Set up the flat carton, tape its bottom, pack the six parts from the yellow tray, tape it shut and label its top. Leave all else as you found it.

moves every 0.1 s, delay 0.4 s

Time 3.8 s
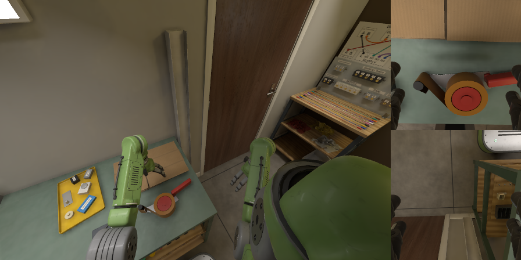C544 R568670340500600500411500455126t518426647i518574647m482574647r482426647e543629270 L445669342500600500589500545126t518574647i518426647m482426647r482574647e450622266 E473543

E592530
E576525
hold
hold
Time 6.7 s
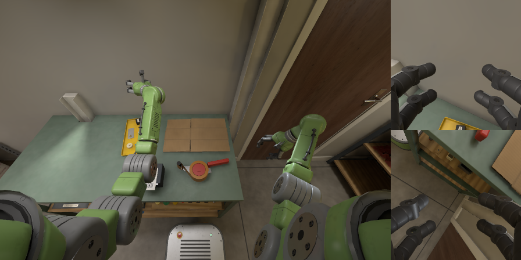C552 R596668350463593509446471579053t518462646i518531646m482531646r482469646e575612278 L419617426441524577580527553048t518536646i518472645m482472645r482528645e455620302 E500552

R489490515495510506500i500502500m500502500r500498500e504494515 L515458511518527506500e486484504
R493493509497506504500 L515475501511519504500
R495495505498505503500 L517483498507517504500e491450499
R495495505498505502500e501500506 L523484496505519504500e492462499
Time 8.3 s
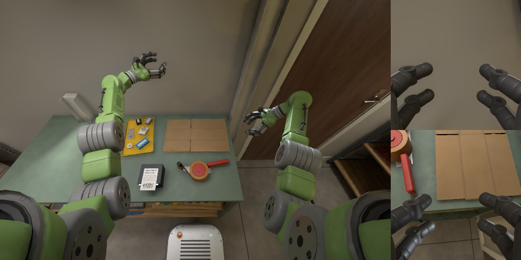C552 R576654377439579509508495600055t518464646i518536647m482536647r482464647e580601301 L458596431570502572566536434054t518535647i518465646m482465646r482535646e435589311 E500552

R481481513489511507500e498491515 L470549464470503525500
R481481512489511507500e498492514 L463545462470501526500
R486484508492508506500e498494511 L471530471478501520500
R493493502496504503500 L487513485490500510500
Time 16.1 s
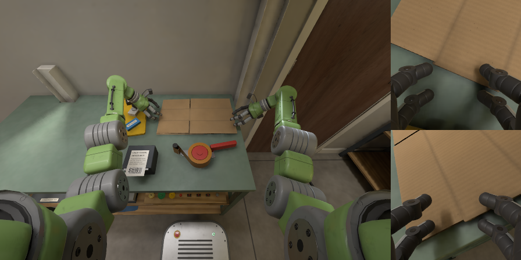C552 R558649387427568508536529589055t518464646i518536647m482536647r482464647e577595310 L446652403549585520537500407054t518535647i518465646m482464646r482535646e435594316 E500552

R495489499m500489500e499500503 L505502499m500501501r500513503e501498502
R497487498m500487500e500498504 Lr500515503e501501502
R497485498m500485500e501494503 Lr500517503
R497482499m500485500e501495505 L505502498r500517503e501499502
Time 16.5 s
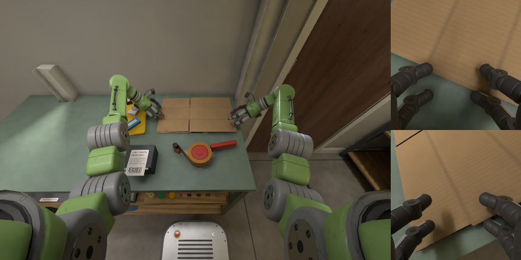C552 R556647387428569508538529588055t518464646i518536647m482544646r482464647e575597309 L449652403548585520537501407054t518535647i518465646m482464646r482526644e437594315 E500552

R497478499m500485500e501495505 L506502498501500496500r500518503e500503500
R497476499m500486500e501491504 L508501498502500493500r500519502
R496472499m500487499e501486505 L510501498503500490500r500520502
R495469499500498502500e500484507 L514500498504500487500r500521502
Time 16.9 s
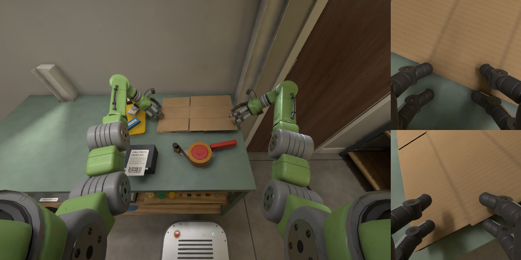C552 R556642387428569509538529588055t518464646i518536647m482541646r482464647e575596309 L449651403548585520537501407054t518535647i518465646m482465647r482528645e437594315 E500552

R495468498500497502500e501482507 L519500497504500486500r500520502e499514495
R494468498500495502500e501482509 L524499498505499485500r500521502e501516495
R490469498500494503500e499483509 L529499499505499484500r500522502e504515495
R484471498500494503500e496485509 L532498500505500484500r500525502
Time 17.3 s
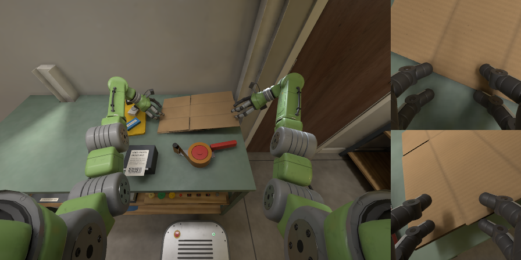C552 R558632387428569509538528588055t518464646i518536647m482536647r482464647e576594309 L450652403554581522536501407054t518535647i518465646m482465647r482531646e435595314 E500552

R478475497501494503500m500487501e493489507 L530498499505500484500r500526501
R479474498502495502500e493488505 L518499498504499485500r500512499
R474479497502495503500m500499501e490491503 L513499498504499487500t500497500i500505500m500505499r500501499
R470483497502495503500m500503502e488496502 L509499498503500490500t500492498i500513498m500513497r500485498
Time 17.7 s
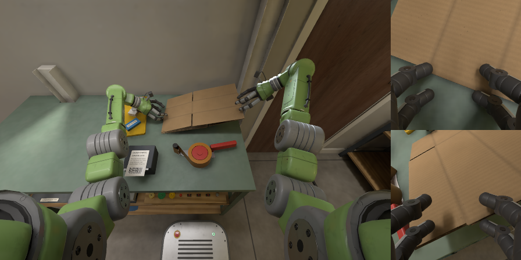C552 R559618387429570508536527589055t518464646i518536647m482537645r482464647e577586311 L456652402568568526534502406054t518535647i518465646m482465647r482530646e434601312 E500552

R466489497502496503500m500506502e486504502 L504500498502500494500t500487497i500521495m500521495r500473497e499503502
R463493498502497503500m500507501 L499500499t500507501i500495501m500494501r500490500e498497503
R461498498503497503500m500507501e491504502 L495499500t500513502i500488502e497496503
R461502497502498503500m500507500 L492499499t500516503m500486502
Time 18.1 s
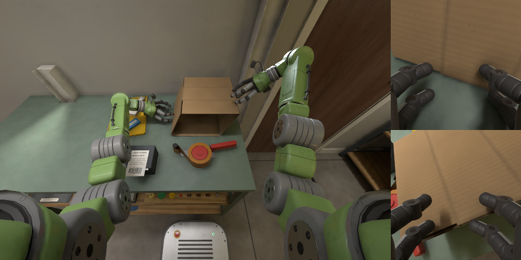C552 R550608387427568505529525592055t518464646i518536647m482525646r482464647e573582312 L465651402581552529534501406052t518533647i518465646m482466647r482551647e435605310 E500552

R464505497501499503500m500506500 L492499498t501512501r500502500
R468507498m500506500 L493498498
R475507499 L494498499
R484506498501499501500m500502500 L495498499t500501500
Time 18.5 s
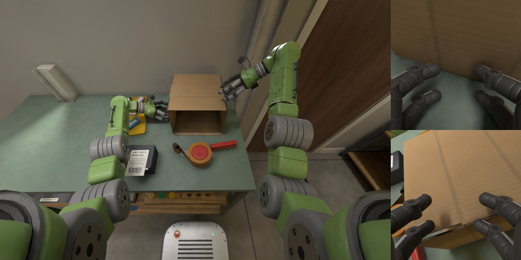C552 R534604387424565503524523594055t518464646i518536647m482530647r482464647e567583311 L465650402583547530534500406044t518531646i518470646m482470646r482534647e434605310 E500552

R503500497504492501500 Lt500499500
R522495496510482500500 Lt500498500
R535496495521473502500e518487515 L501499498502500501500t500496500e500498502
R538502493532467506500m500499500e521498511 L502498498506501501500t500495500
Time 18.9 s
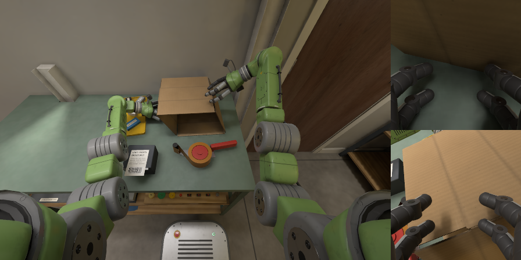C552 R521607386423563503523523595055t518464646i518536647m482536647r482464647e560588310 L462650402583547530534501406060t519541647i518465646m482465647r482536647e433604311 E500552

R534509494539468512500e522513505 L503496498513503501500e501502498
R527512496541473518500m500498499 L503492497521505502500
R519515498541482523500 L504486497529507503500
R511515501540491525500 L505482497535508503500
